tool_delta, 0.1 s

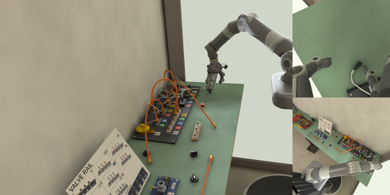R 419 970 1972, 11 98 -15, -72 -3 -69, 138, tips 0 -36 158, 30 123 158, 0 125 156, -30 72 178. Base. Camera 1019, -6 46 89, 99 12 0

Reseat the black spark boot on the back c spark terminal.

R504500479500500501446t500511500i500501499m500454522r500553479 B500500500
